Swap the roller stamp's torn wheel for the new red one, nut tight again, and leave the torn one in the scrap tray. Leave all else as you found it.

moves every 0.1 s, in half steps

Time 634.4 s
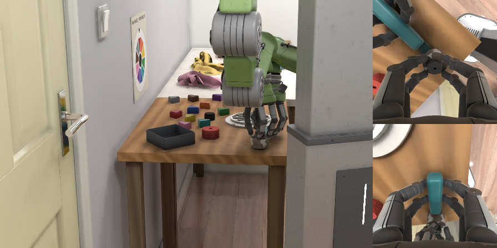C516 R562643723493598480594500466020t518482646i518519646m482519646r482482645e606580669 L552635695500600500533500406027t519522647i518478647m482479647r482522647e533585622

L502500499502614499500
L502498499500614500500
L501498497500614500500
L501500497500612500500
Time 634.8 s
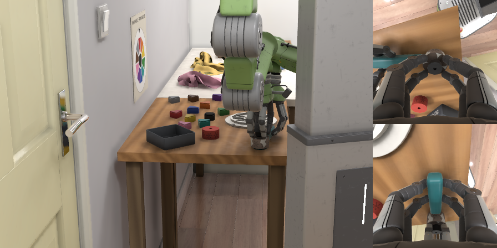C516 R562643723493598480594500466020t518482646i518519646m482519646r482482645e606580669 L552635695500600500452500412027t519522647i518478647m482479647r482522647e533587622

L500500500500612500500
L500498500500614500500
L501498497500614500500
L501500497500614500500
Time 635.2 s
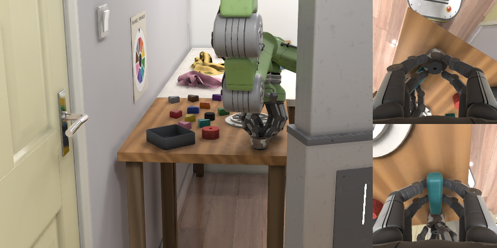C516 R562643723493598480594500466020t518482646i518519646m482519646r482482645e606580669 L552635695500600500403500477027t519522647i518478647m482479647r482522647e533588623

L502498499500612500500
L501498497500612500500
L501500497500614500500
L501500497500614500500
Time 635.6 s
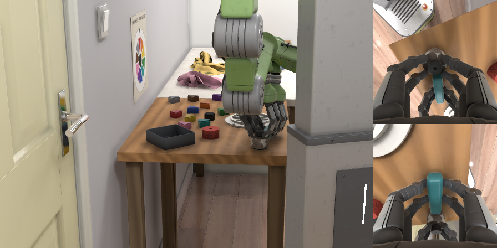C516 R562643723493598480594500466020t518482646i518519646m482519646r482482645e606580669 L552635695500600499418500557027t519522647i518478647m482479647r482522647e533589623

L502498499502614499500
L500498500502614499500
L499500498500614500500t500497500i500503500m500503500r500497500
L501498497500614500500t500495500i500505500m500505500r500495500
